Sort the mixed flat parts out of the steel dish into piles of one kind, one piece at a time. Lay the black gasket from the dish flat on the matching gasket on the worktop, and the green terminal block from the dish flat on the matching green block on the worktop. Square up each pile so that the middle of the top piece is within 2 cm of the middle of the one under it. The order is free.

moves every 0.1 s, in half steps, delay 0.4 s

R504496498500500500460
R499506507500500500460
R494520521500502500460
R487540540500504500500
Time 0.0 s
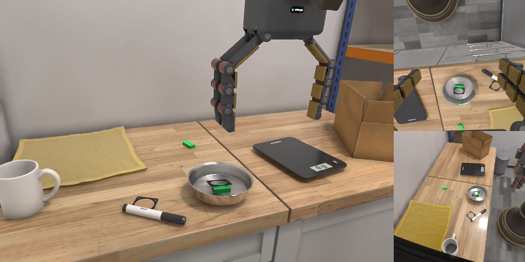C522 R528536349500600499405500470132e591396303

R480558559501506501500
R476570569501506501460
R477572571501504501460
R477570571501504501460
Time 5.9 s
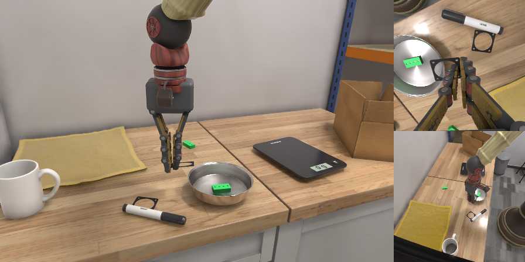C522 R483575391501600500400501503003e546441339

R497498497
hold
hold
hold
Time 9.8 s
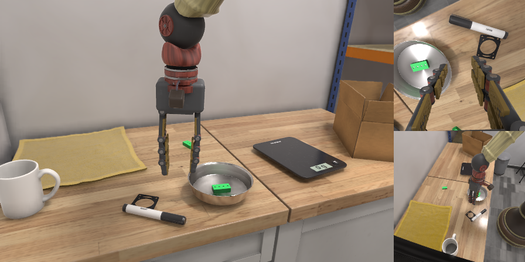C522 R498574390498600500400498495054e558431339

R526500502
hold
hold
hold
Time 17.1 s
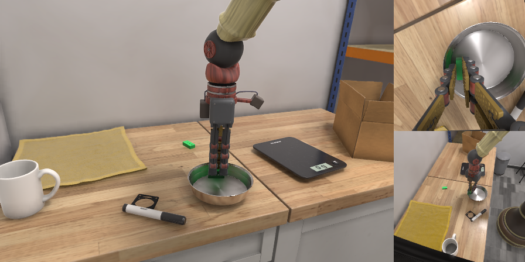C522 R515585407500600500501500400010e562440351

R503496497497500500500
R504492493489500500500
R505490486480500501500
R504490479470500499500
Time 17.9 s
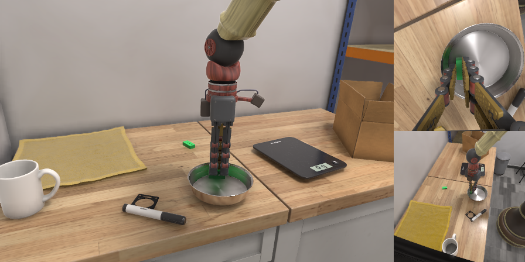C522 R515584405500600490501490401010e562442354

R505504489462500500500
R504506496466500501500
R504504501473500499508
R504502501484502499500
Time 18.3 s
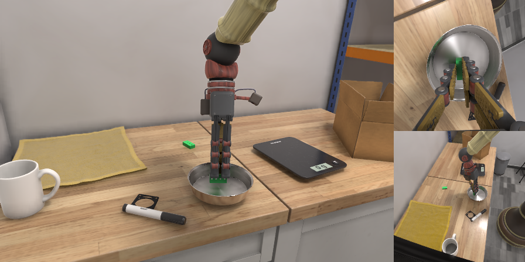C522 R515584400501593462501462407010e562453363

hold
hold
hold
hold
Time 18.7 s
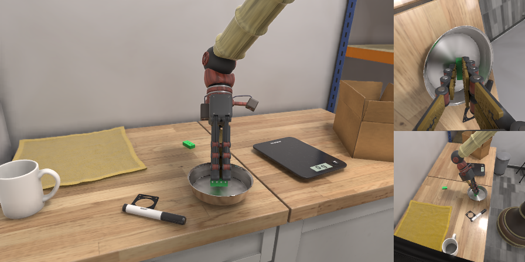C522 R516586400501582442501442418010e561465370

hold
hold
hold
hold
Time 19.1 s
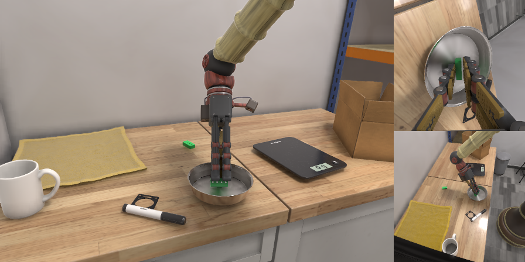C522 R516586400501581442500442419018e562465370

hold
hold
R502492504511498503500
R502486507523498502516
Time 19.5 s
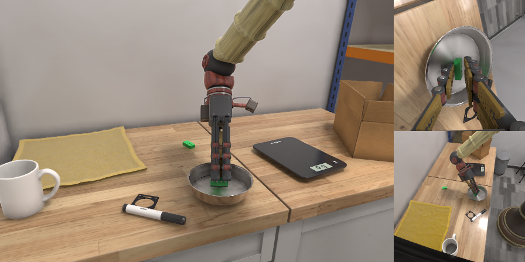C522 R516586400501581442500442419018e562465370

R502476504533500500500
R503474500538500500500
R501472496540500502500
R501474493540500502500
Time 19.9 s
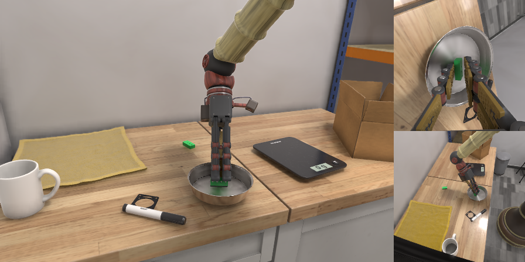C522 R515586401500584446501446416018e562460367

R498480490538500500500
R498484490538500500500
R498490490533498500500
R501492493525500499500
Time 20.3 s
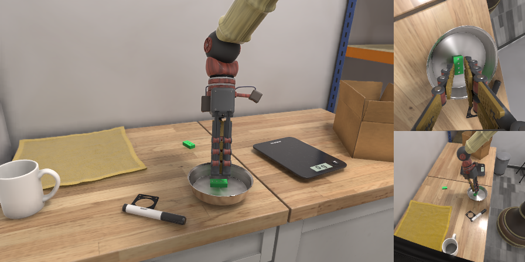C522 R516581401500596471501471404022e563443356

R503494497514500500500
hold
hold
hold
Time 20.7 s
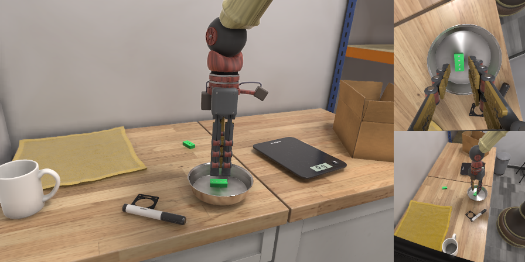C522 R515579399499600496501496400034e563433346

R503510497
R503526494500500503500
R504534493
R504528496500500503500
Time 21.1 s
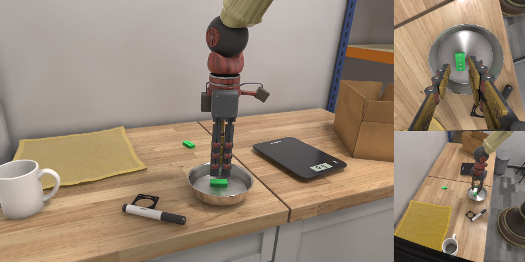C522 R515579399500600500501500400034e563433345

R504518498
R504512498
R501504499501500501500
hold
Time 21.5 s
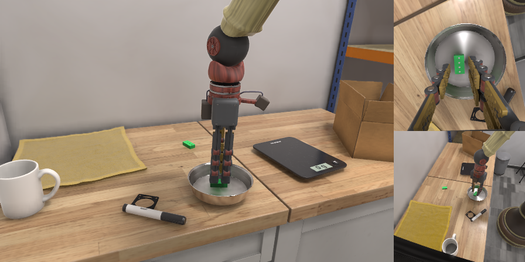C522 R515585398499600500501500400034e562436347

hold
R504496498500500500482
hold
hold
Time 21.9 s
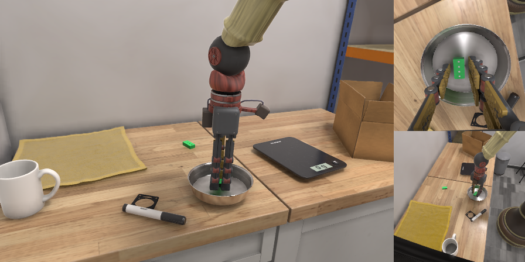C522 R515588398498600500501500400034e562437347

R501496499
hold
hold
hold
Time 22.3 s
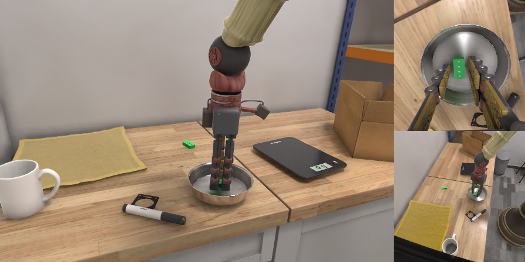C522 R515588398498600500501500400033e562437347

hold
R503496500500500500495
hold
hold
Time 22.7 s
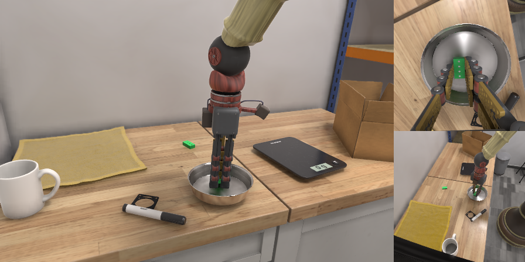C522 R515588398498600500501500400019e562437347

hold
hold
hold
R503484497
R501470499
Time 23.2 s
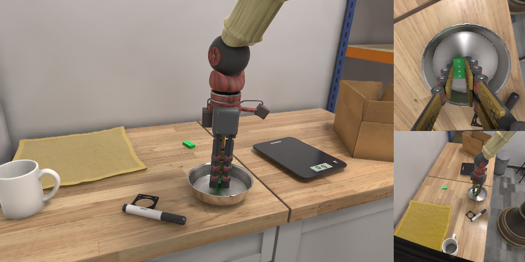C522 R515588398498600500501500400019e562437347

R499448507501508501500
R496436521500518500500
R487444548500526500500
R479464571499532501500
R474484586499534501500
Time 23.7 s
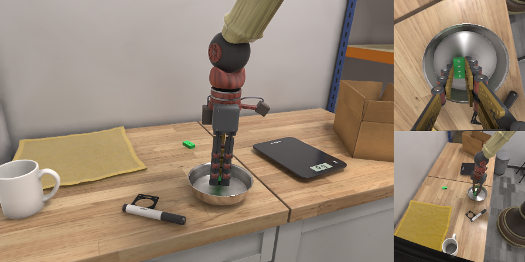C522 R515584399498600500501500400019e563434346

R473494590500534500500
R474496588503534500500
R476494587503536500500
R476494587501536501500
